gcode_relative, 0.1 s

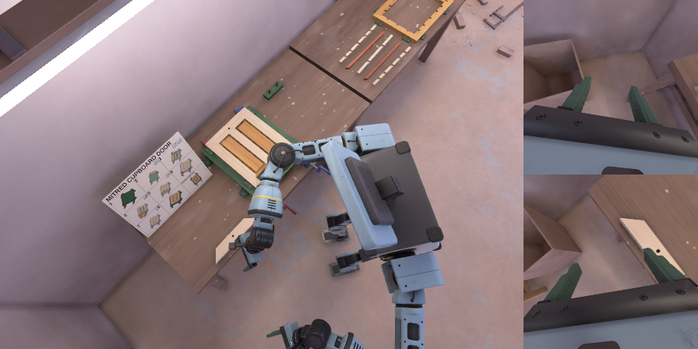R 610 57 983, 45 11 -89, 22 -98 -1, 102. L 541 396 1004, 73 10 -67, 14 -99 0, 62. Base. Camera 517 265 2360, -3 -37 -93, -98 18 -3

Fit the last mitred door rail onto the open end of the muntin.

T1 G91 G1 X4.6 Y-7.2 Z0.0 A0.7 B-1.3 C2.0 S74.2
